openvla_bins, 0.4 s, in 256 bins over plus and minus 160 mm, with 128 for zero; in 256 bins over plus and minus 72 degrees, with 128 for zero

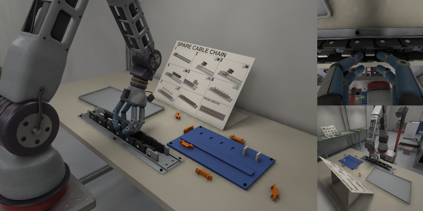R -117 78 897, -31 95 10, 71 30 -64, 30, tips 18 -23 147, 18 23 147, -18 23 146, -18 -22 146. Base. Camera 1341, 3 -91 -42

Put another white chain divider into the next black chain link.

165 109 111 129 148 132 64 128 127 128 128 128 128 128 128 128 128 126 128 128 128 128
